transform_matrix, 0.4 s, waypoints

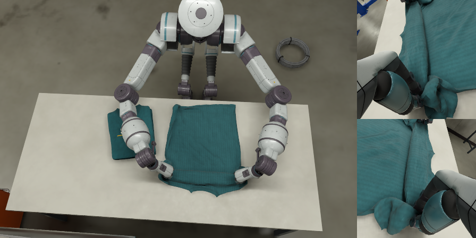R 934 -165 861, -6 -18 -98, 33 93 -19, 0, tips 21 47 154, 28 66 155, 6 64 154. L 934 295 857, -6 18 -98, -34 92 19, 0, tips 21 -48 154, 31 -65 156, 6 -61 153. Base. Camera 1399 15 2638, -41 -6 -91, -8 100 -3
right matrix: -0.942 0.331 -0.060 0.934 0.336 0.925 -0.177 -0.165 -0.003 -0.187 -0.982 0.861; gripper: 0.000; thumb: 0.021 0.047 0.154; index: 0.028 0.066 0.155; middle: 0.006 0.064 0.154
left matrix: -0.937 -0.344 -0.059 0.934 -0.349 0.920 0.179 0.295 -0.007 0.189 -0.982 0.857; gripper: 0.000; thumb: 0.021 -0.048 0.154; index: 0.031 -0.065 0.156; middle: 0.006 -0.061 0.153
base: 0.000 0.000 0.000

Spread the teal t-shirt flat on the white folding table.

right matrix: -0.942 0.332 -0.043 0.944 0.335 0.933 -0.130 -0.165 -0.003 -0.137 -0.991 0.835; thumb: 0.025 0.081 0.139; index: 0.029 0.042 0.144; middle: 0.007 0.054 0.148
left matrix: -0.937 -0.345 -0.046 0.940 -0.348 0.928 0.132 0.296 -0.003 0.140 -0.990 0.835; thumb: 0.026 -0.081 0.139; index: 0.028 -0.040 0.145; middle: 0.007 -0.054 0.149
